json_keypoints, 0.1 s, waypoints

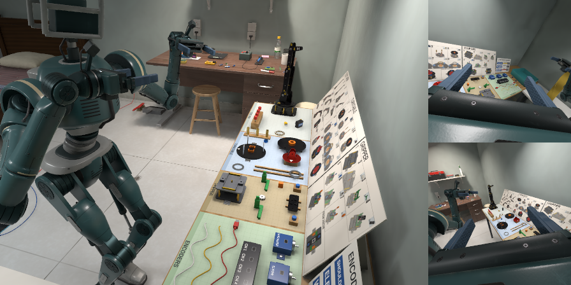R 380 -108 1293, 29 95 -7, 95 -28 9, 110. L 311 377 1250, 84 -53 -7, -51 -84 18, 110. Base. Camera 904 -759 1547, -37 79 -49, 90 43 2
{"right": {"points": [344.9, -222.5, 1301.3, 317.9, -89.5, 1286.8, 441.9, -126.5, 1299.1]}, "left": {"points": [209.4, 441.2, 1258.0, 277.3, 322.9, 1261.3, 344.1, 432.0, 1238.0]}, "base": [0.0, 0.0, 0.000]}

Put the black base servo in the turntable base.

{"right": {"points": [345.6, -222.0, 1301.2, 318.6, -89.0, 1286.7, 442.6, -126.1, 1298.9]}, "left": {"points": [210.1, 441.6, 1257.2, 278.0, 323.3, 1260.5, 344.8, 432.3, 1237.2]}, "base": [15.8, 49.3, 0.016]}
